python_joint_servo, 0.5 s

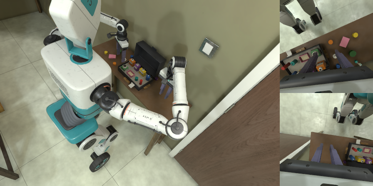R joints 111 71 -87 115 -73 108 -131, 368 -334 197, 0 0 -100, 4 100 0, 30. L joints 100 35 -95 104 98 -88 50, 441 131 98, 0 -1 -100, 30 95 -1, 76. Torso joints 291. Base. Camera -204 -559 980, 48 33 -81, 71 -69 14
right.servo_j([1.935, 1.245, -1.511, 2.015, -1.281, 1.880, -2.280])
right.gripper.move(0.030)
left.servo_j([1.751, 0.618, -1.665, 1.815, 1.717, -1.536, 0.881])
left.gripper.move(0.076)
torso.move(0.291)
base.move(0.000, 0.000, 0.000)

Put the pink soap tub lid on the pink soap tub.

right.servo_j([1.935, 1.245, -1.512, 2.016, -1.282, 1.880, -2.279])
left.servo_j([1.757, 0.837, -1.732, 1.851, 1.681, -1.507, 1.589])
